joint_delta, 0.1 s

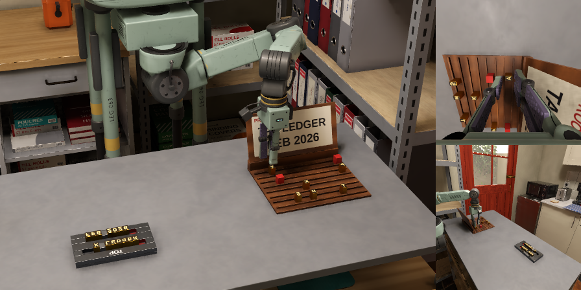R joints -91 102 71 122 69 99 57, 561 176 68, 0 -1 -100, -100 3 0, 23. Torso joints 598. Base. Camera 1943 -467 998, -81 29 -51, 34 94 0

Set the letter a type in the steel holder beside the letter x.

R500495509507510495497500 B500500500
